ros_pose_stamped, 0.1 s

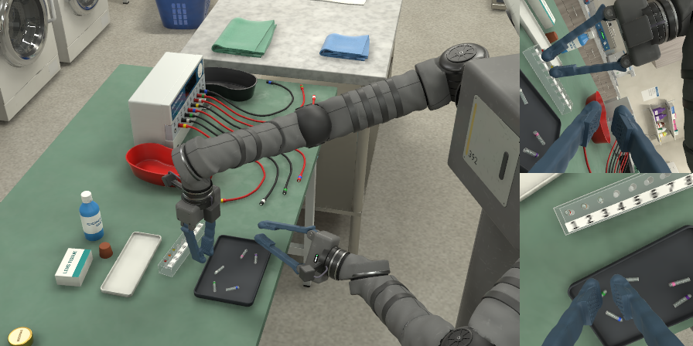R 681 -126 75, 0 0 -100, -74 -67 0, 11. L 550 -86 139, 67 -74 0, -37 -33 87, 13. Camera 819 1003 1130, -19 -78 -60, -97 24 -2
right_pose: {position: {x: 0.6808, y: -0.1257, z: 0.0753}, orientation: {x: 0.913, y: -0.407, z: 0.003, w: 0.001}}
right_gripper: {position: 0.0110}
left_pose: {position: {x: 0.5504, y: -0.0861, z: 0.1386}, orientation: {x: 0.703, y: 0.074, z: 0.417, w: 0.572}}
left_gripper: {position: 0.0130}

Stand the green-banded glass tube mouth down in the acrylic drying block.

right_pose: {position: {x: 0.6676, y: -0.1086, z: 0.0571}, orientation: {x: 0.772, y: -0.636, z: 0.001, w: 0.001}}
left_pose: {position: {x: 0.5504, y: -0.0863, z: 0.1387}, orientation: {x: 0.703, y: 0.074, z: 0.417, w: 0.571}}
